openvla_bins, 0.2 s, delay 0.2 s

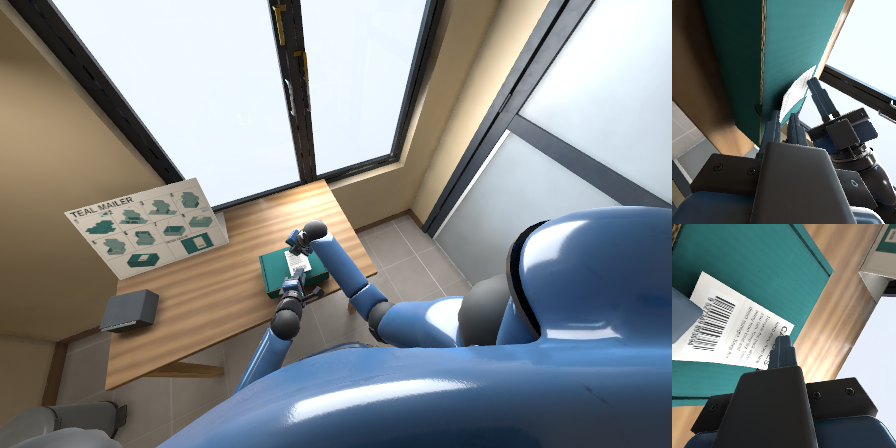R -167 97 870, -46 32 83, -79 -58 -22, 0. L -126 178 797, 4 -40 92, -20 -90 -39, 13. Base. Camera 862, 0 -57 -82

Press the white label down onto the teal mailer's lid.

128 128 128 128 128 128 0 126 147 131 128 128 128 36 128 128 128
